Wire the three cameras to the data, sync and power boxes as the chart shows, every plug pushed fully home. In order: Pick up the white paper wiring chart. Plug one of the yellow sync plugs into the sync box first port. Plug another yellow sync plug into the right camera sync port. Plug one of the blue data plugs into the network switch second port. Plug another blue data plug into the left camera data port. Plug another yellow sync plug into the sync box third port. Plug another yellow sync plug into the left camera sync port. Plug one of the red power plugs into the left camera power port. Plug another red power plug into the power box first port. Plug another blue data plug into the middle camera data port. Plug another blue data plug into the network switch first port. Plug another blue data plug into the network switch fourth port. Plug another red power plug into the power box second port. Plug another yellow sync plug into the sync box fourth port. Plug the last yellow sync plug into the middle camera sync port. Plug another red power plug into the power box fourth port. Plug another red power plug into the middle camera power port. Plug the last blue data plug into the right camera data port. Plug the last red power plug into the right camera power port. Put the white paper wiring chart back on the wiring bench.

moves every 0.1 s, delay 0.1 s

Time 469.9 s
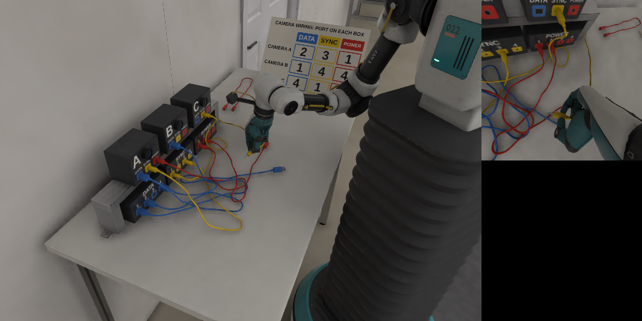C538 R511663469495587451482547586002t517535606i518557608m506545562r489543556l478542551e591631497

R489501486502520506500t501506498i501494497
R488500486503520505500t501505499i501495498
R488500487503520504500t501505498i501494497
R488500489504520503500i501495497
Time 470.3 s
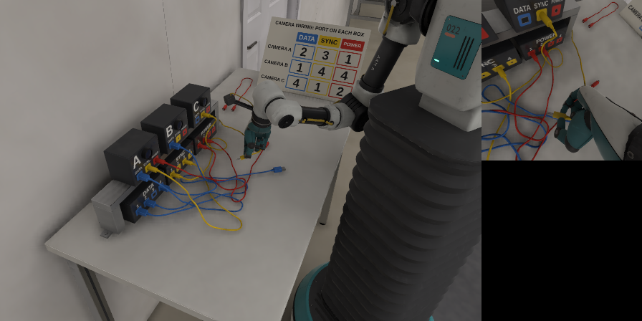C538 R505663464476588458503544590002t517535606i518558608m506545562r489543556l478542551e590634482

R489501492506519503500
R489501495509518503500
R489502498512516503500
R488503501514515502500
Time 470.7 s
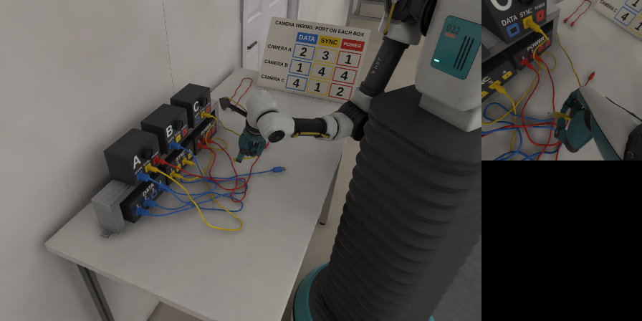C538 R500664463464590476524534591002t517535606i518558608m506545562r489543556l478542551e586633470

R484505505515515502500
R478507508515514504500
R468510513514511507500
R462511517511507510500i501494497
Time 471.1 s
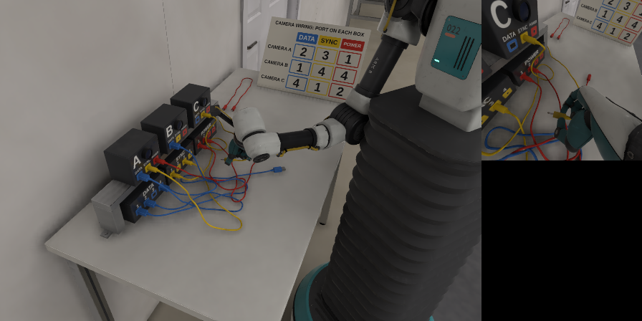C538 R488669468456590503540516590002t517535606i518558608m506545562r489543556l478542551e577630464

R463511518508503511500t501507497i501493497
R468509515505501509500t501508497i501492496
R474507512t502509496i502491495
R480505509t502510495i502490494
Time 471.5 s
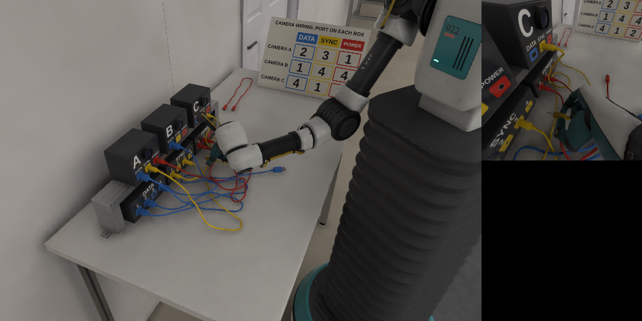C538 R476672474448585510541514590001t517535606i518557608m506545562r489543556l478542551e568626465

R489503505t501511495i502489494
Rt501509495i502491495
Rt501506497i501494497r500501499l500500499
Rt501505498
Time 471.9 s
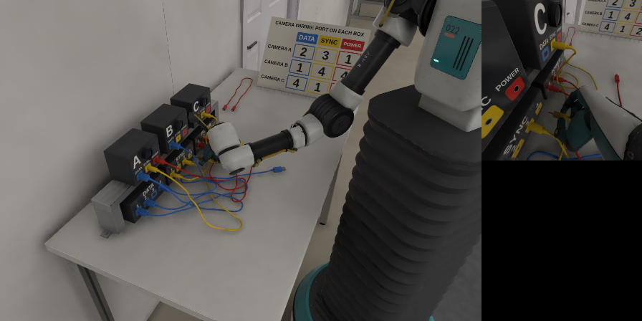C538 R473673475448585510541515590001t517535606i519557608m506545562r490543556l478542551e565624465

Ri501495497
hold
hold
hold
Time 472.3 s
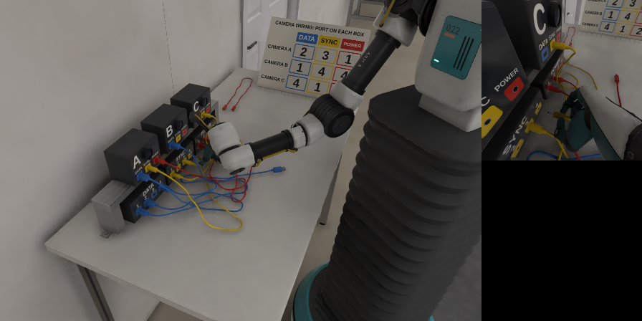C538 R473673475448585510541515590002t517535606i519557608m506545562r490543556l478542550e566625465

hold
R502498499
hold
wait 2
R497497501498503500500
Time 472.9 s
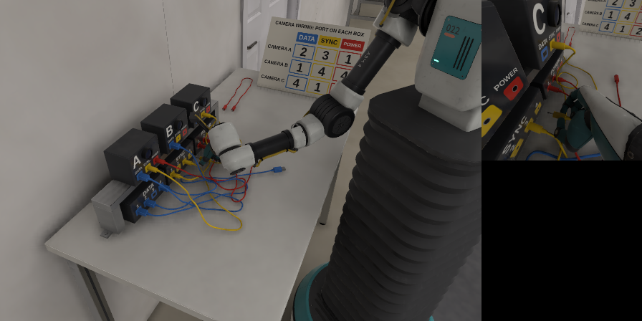C538 R474674475448585510541515590002t517535606i519557608m506545562r490543556l478542550e566625465

R493496502496506500500
R491496503
R492497503
R495498503
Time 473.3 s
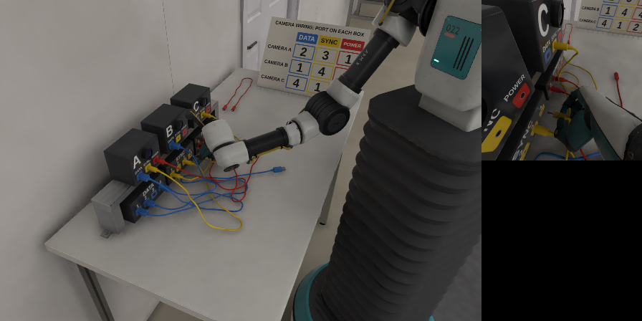C538 R470673476448585509545518587002t517535606i519557608m506545562r490543556l478542550e561622465

R496497501500500500500
R498498501
R497498501
R497498502
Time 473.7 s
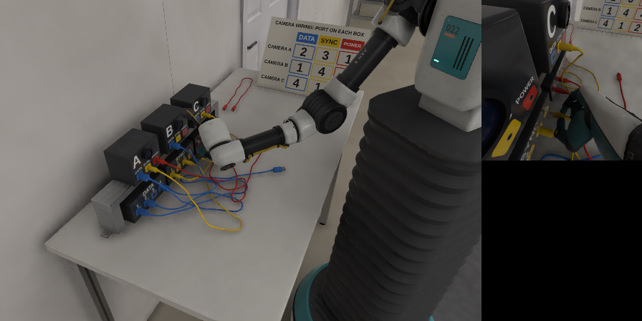C538 R469673477449585509545518587002t517535606i519557608m506545562r490543556l478542550e560621465

R497498501
hold
hold
hold
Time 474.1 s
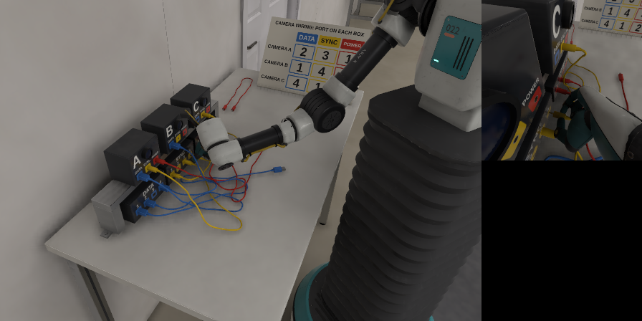C538 R468673477449585509545518587002t517535606i519558608m506545562r490543556l478542550e559620465

R500498500t501508496i501492496m500499501r500500501l501500501
Rt502511494i502489494
R498498501
R498498501t501512494i502488493
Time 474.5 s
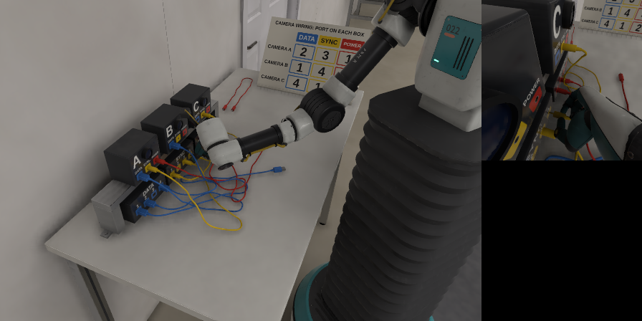C538 R467673478449585509545518587001t517535606i519558608m506544563r490543557l478542551e558620465

R497497501t502514493i503486492m500501499r500500499
R496497501t502516491i503484490
R496497502t503518490i504482489
R496497502t503520488i504480487
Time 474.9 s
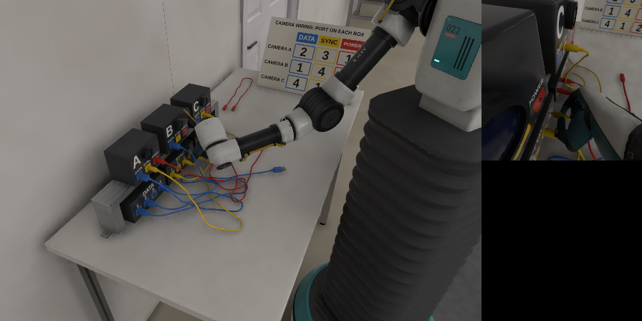C538 R466673478449585509546518587001t517536606i519558608m506545562r490543556l478542551e557619465

R496497501t504522486i505478485
R495497502i505478484
R494497502
R493496502
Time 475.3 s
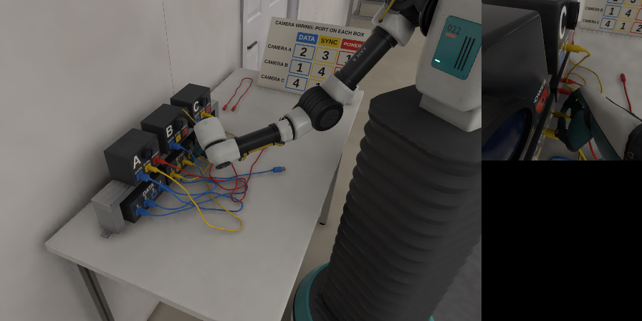C538 R466673478449586509546518587000t516536606i518558609m506545562r490543556l478542551e556619465

hold
R494497502
hold
hold
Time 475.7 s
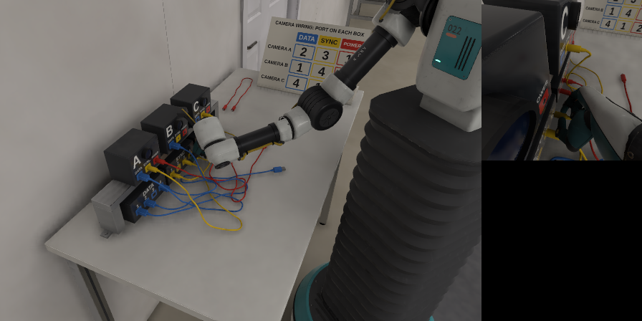C538 R466673478449586509546518587000t516537606i518558609m506545562r490543556l478542551e556618465

R493496502
R492496503
hold
R494496502
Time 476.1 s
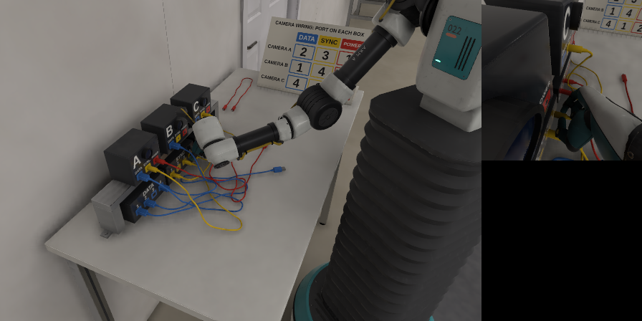C538 R465673479449586509546518587000t516537606i518558609m506545562r490543556l478542551e555618465

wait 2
R497497501
R499498500i505478484
R500498500t504516491i504484489m500499503r500499502l500499501
Rt502504498i501495496m500499506r500499503l501498505
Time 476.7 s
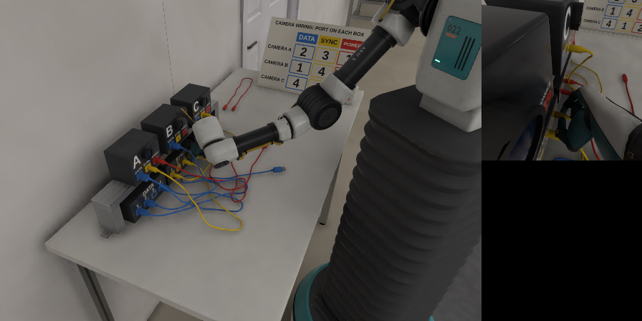C538 R465673479449585509545518587000t516536606i518558609m506545563r490543556l478542551e556618465

Rt502495500i500504499m500498508r500498508
Rt502494500i500506499m500499505r500498507l500499507
Rt501493501i499506500m500500503
Rt500496501m500500504r500500502l500500502
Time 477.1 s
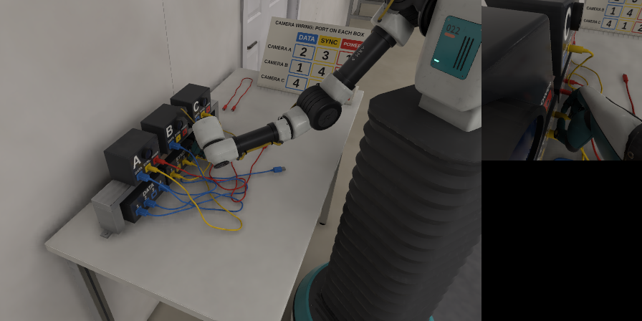C538 R464673479449585509545518587006t518532606i518562607m506543570r490541564l479539558e556618465

Rt500499500i500501500r500500502l501500501
Ri500499500r500500501
R504494499
R508489498
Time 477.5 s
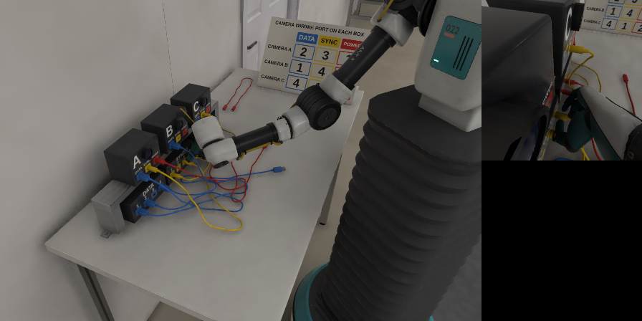C538 R464673479449585509545518587009t518530606i518564608m507543574r490540566l479539560e556618465

R516483496
R523481493
R525484492
R523489491
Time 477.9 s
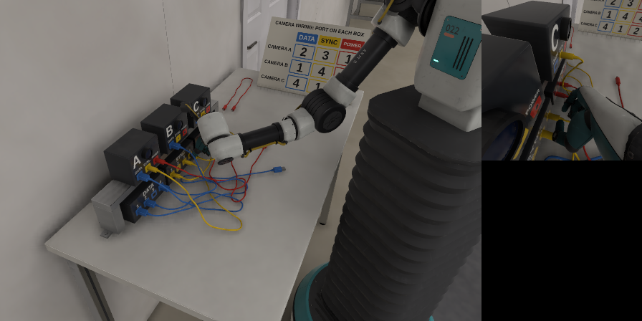C538 R471667477449585509545518587009t518530606i518564608m507543574r490540566l479539560e563623466

R515495494
R507497497
R502499499
hold
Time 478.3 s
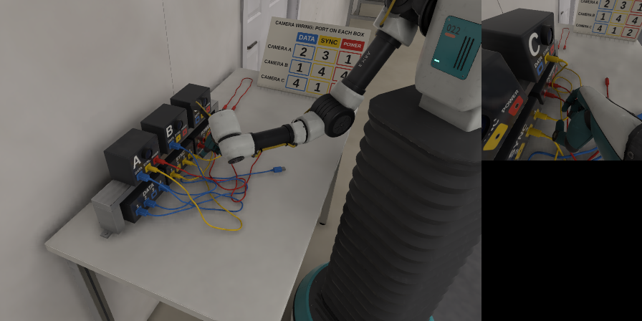C538 R476665475449585509545518587009t518530606i518564608m507543574r490540566l479539560e566625466

hold
hold
hold
R502491502502497498500t500498500i500502500
R502483504505494495500
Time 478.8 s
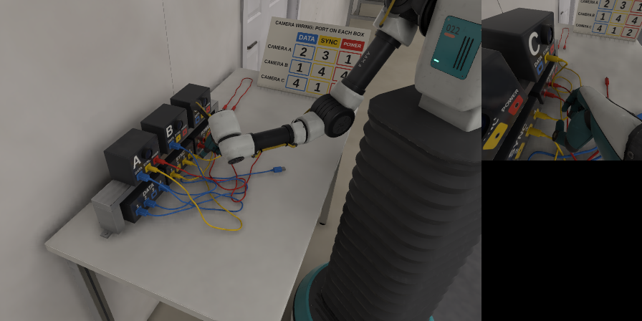C538 R476665475449586509545517588009t518530606i518564608m507543574r490540566l479539560e566625466

R503474507508491492500
R504469508509489490500
R505466510509487489500
R505465511510487489500
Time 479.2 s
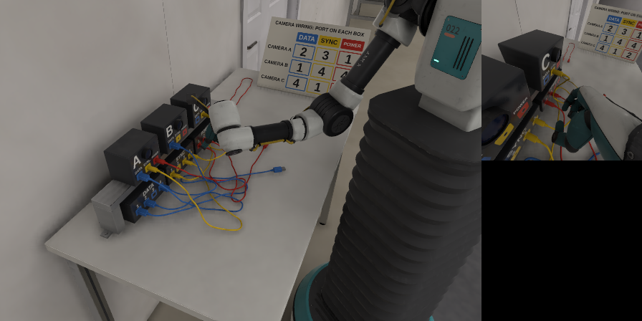C538 R477653479460591513530500595012t518528606i518566608m507543574r490540566l479539560e565625467

R505465512510486490500
R504465513510485491500
R503467515510484493500
R502467516510484495500
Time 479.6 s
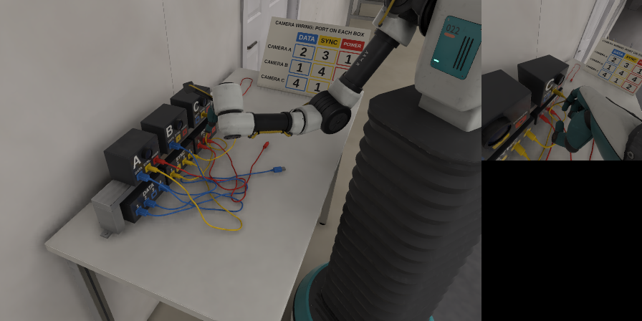C538 R479640485468593518509484598012t518528606i518566608m507543574r490540566l479539560e565625471

R501466519509483495500
R500465523508482494500
R498468532505482495500
R496473539502482496500
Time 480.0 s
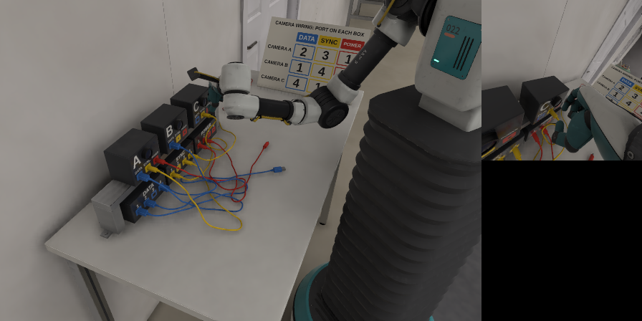C538 R478627496470594518484476596012t518528606i518566608m507543574r490540566l479539560e565625482

R494480544498484497500
R494487544496486497500
R494494541495490497500
R495497536495492498500
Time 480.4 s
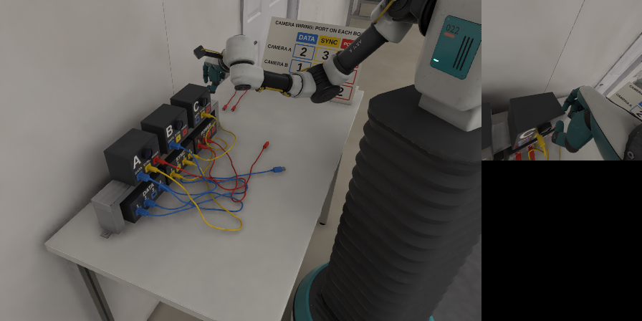C538 R476624511471595510467481592012t518528606i518566608m507543574r490540566l479539560e566616512

R495499531495494498500
R497499526496496498500
R498499515497498498500
hold
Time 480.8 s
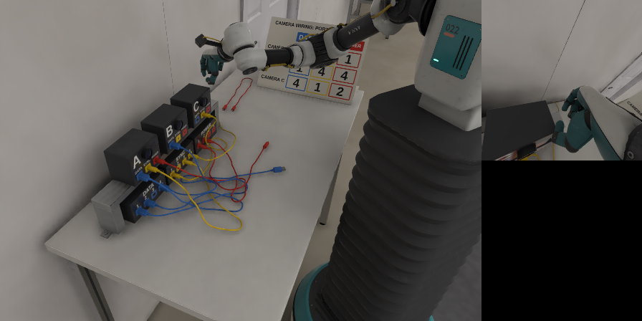C538 R474624521474596503461487591012t518528606i518566608m507543574r490540566l479539560e567600533

R500499499
hold
hold
B498498500
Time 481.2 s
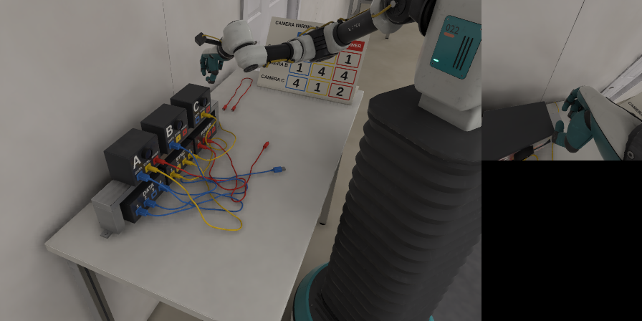C538 R474624521474597502461488591012t518528606i518566608m507543574r490540566l479539560e567600533

B492494500
B484487500
B477482499
B474479499
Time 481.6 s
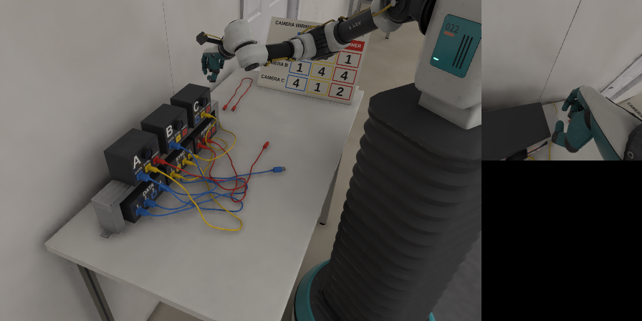C538 R476624527474597502461487591012t518528606i518566608m507543574r490540566l479539560e571599541

B474479499
B478482500
B484488500
hold
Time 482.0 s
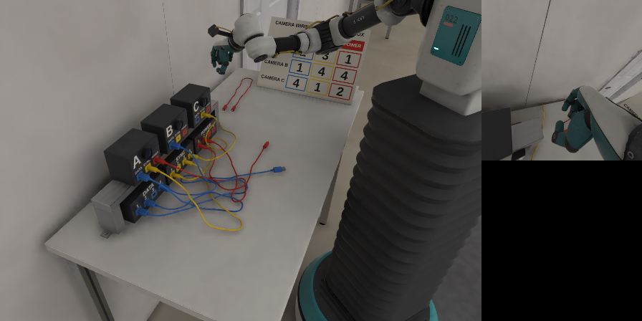C538 R483624541474596502461488591012t518528606i518566608m507543574r490540566l479539560e576600551

hold
hold
hold
hold
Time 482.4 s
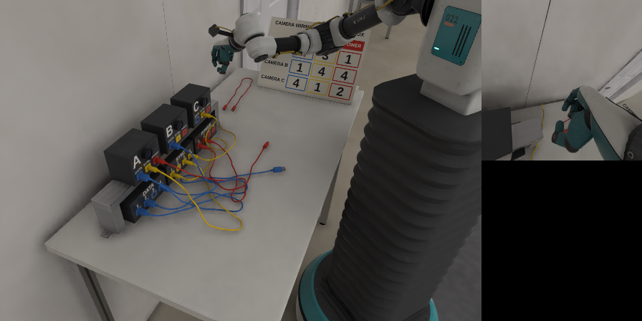C538 R482624538474597502461487591012t518528606i518566608m507543574r490540566l479539560e576600551

hold
hold
hold
hold
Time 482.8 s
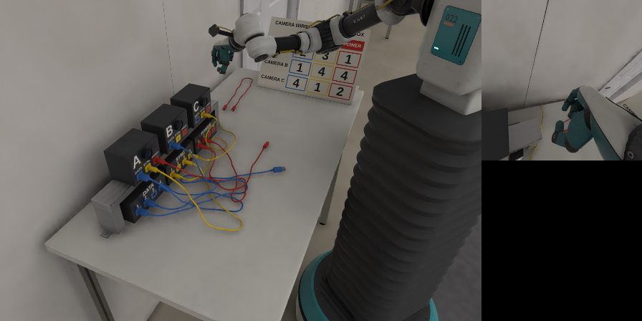C538 R482624540474596502461488591012t518528606i518566608m507543574r490540566l479539560e576600551

hold
hold
R498508509500499502500
R496518519500499504500
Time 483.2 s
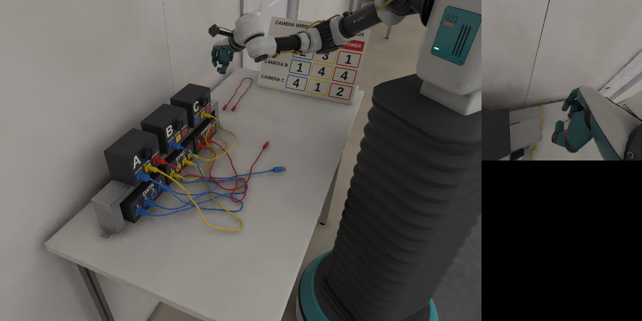C538 R482626542472596502461487591012t518528606i518566608m507543574r490540566l479539560e576599552

R493528530499498506500
R491533534496497507500
R490537537493495508500
R491538537491494508500
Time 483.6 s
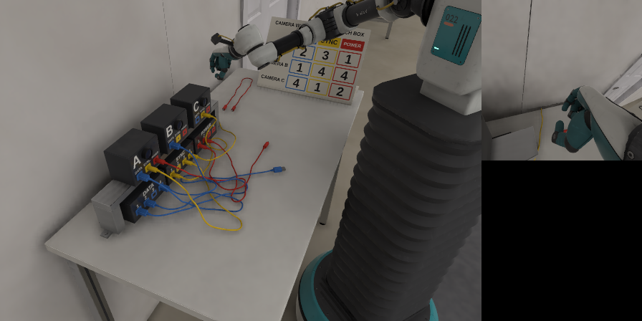C538 R478638553465594496458488590012t518528606i518566608m507543574r490540566l479539560e581587562

R491538534488493508500
R490538529486493507500
R487538518488494506500
R485539507492495505500
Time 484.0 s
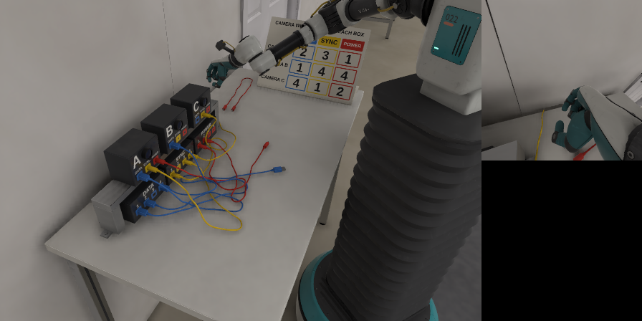C538 R474654565458588478451498587012t518528606i518566608m507543574r490540566l479539560e585590562

R485535496496497503500
R486529491
R491517491500500501500
hold
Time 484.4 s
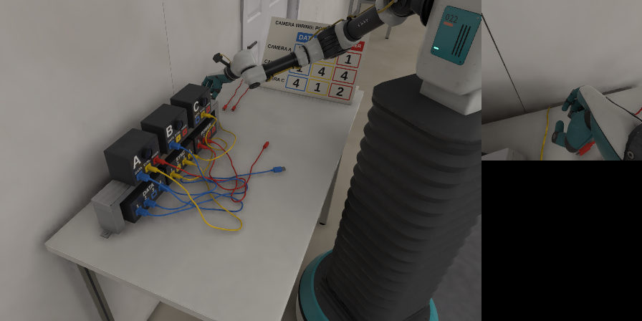C538 R468666563456586473449501586012t518528606i518566608m507543574r490540566l479539560e582606549

hold
hold
hold
hold
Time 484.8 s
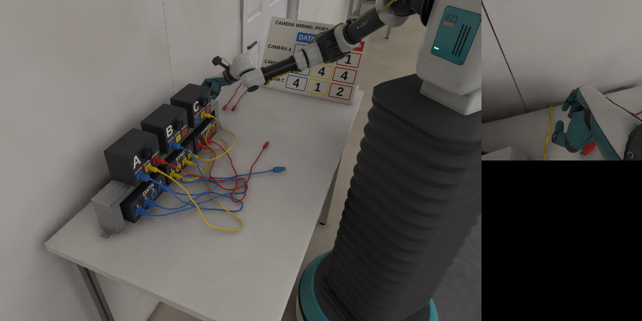C538 R468666563456586474449500586012t518528606i518566608m507543574r490540566l479539560e581606548

hold
R505494501
R509490503
R508491503
R504495501
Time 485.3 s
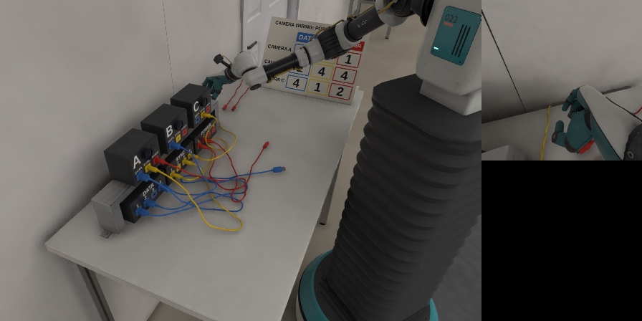C538 R470664564456586474449500586012t518528606i518566608m507543574r490540566l479539560e584603552

hold
hold
hold
hold
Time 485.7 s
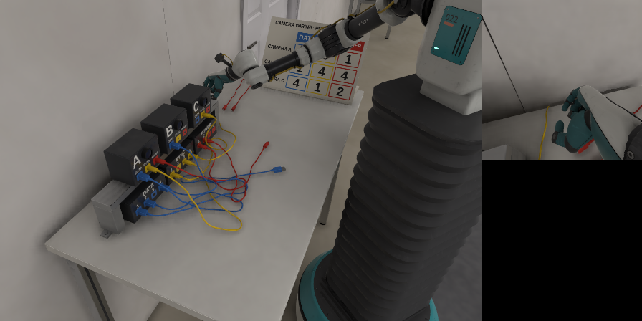C538 R470664564456586474449500586012t518528606i518566608m507543574r490540566l479539560e584603553

R505496498502504499500i500499500
R510495496505508498500t500501500
R514493494507512497500
R516492493508514497500
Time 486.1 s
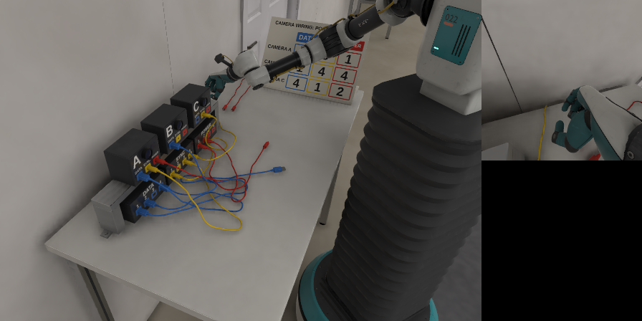C538 R473663564456588482457497590011t518529606i518565608m507543574r490540566l479539560e585604553

R517490493509516497500
R517490492510517498500
R517490492510517498500
R517490492509516498500
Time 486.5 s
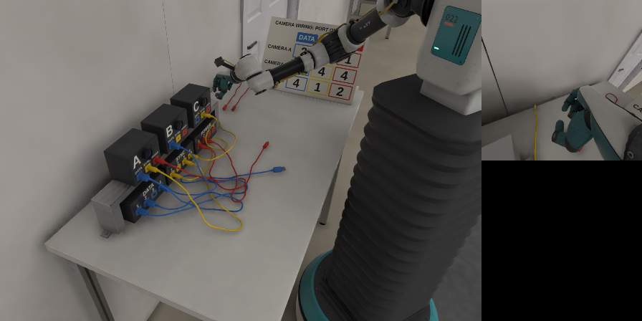C538 R481659562457590506480484597010t518529606i518565608m507543574r490540566l479539560e586609548

R515491493507514498500
R513492493506513499500
R508495495
R503497497502503500500
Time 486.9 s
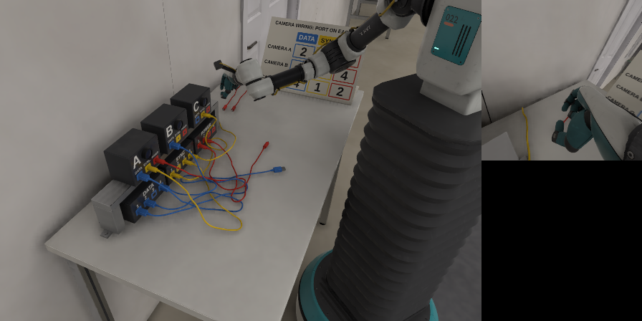C538 R485657560460590518494478597010t518529606i518565608m507543574r490540566l479539560e586614542

hold
hold
hold
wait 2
B503505497
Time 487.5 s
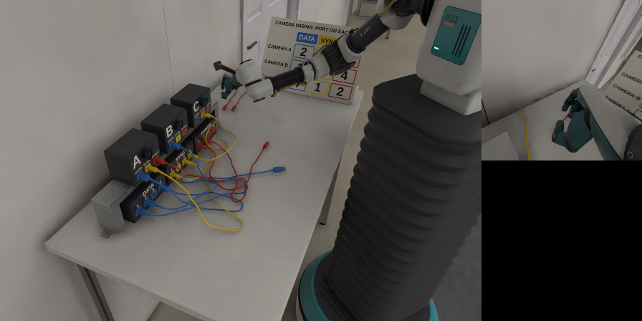C538 R485657560460590518494477597010t518529606i518565608m507543574r490540566l479539560e585614542

B509513492
B516524485
B523533480
B528541475
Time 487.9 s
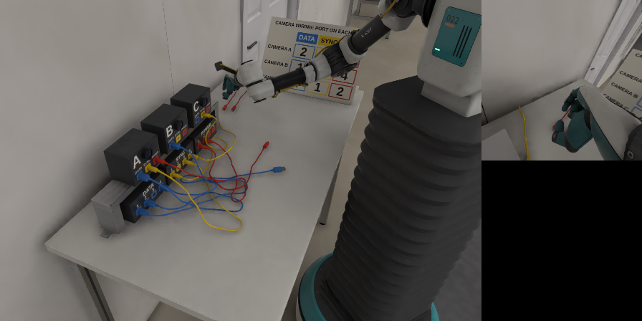C538 R488657557461590519497478597010t518529606i518565608m507543574r490540566l479539560e587614533

B533547470
B536552467
B538556464
B538557464
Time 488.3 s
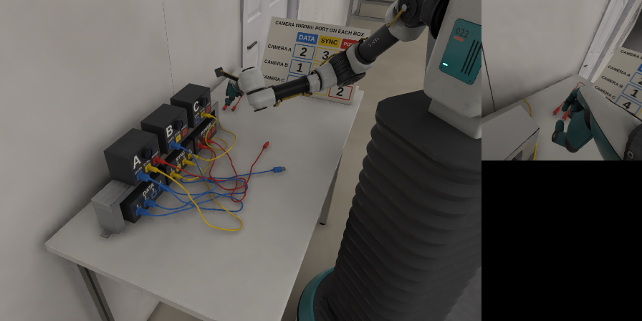C538 R490657544463590523505477597010t518529606i518565608m507543574r490540566l479539560e592613513

B538556465
B537553467
B535548470
B531542474
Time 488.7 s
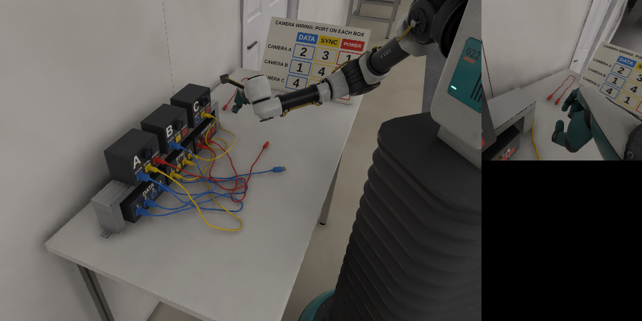C538 R499656531465590527515477596010t518529606i518565608m507543574r490540566l479539560e596612492

B526535478
R504499502 B520527483
B513518489
B506508495
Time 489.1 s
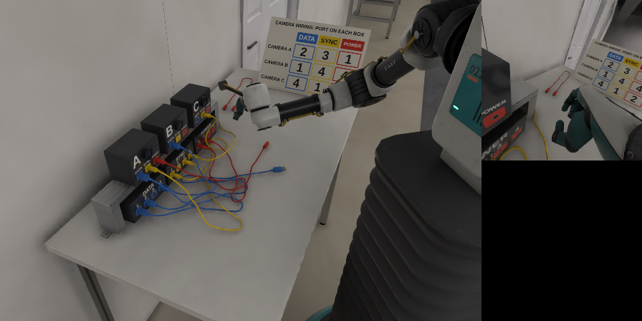C538 R500657522467590529521477595010t518529606i518565608m507543574r490540566l479539560e595612480

hold
hold
hold
R502497498
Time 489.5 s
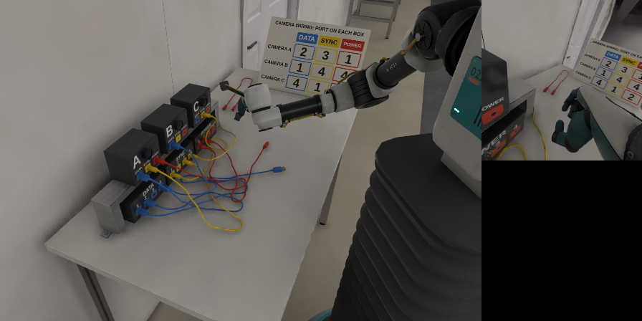C538 R501657523467590528521478595010t518529606i518565608m507543574r490540566l479539560e595612480

hold
hold
hold
hold
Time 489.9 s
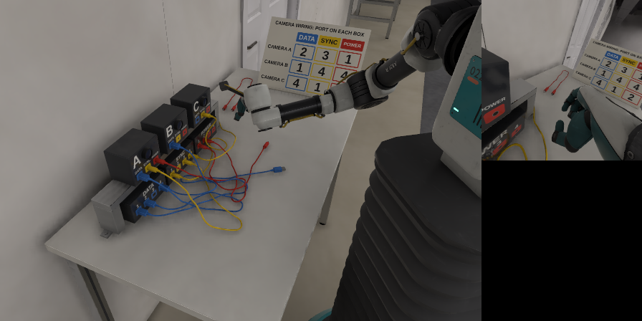C538 R500656521467590529521477595010t518529606i518565608m507543574r490540566l479539560e595612480

R505497496500503502500
R507495492499507505500
R509494489498511508500
R511494489497513509500
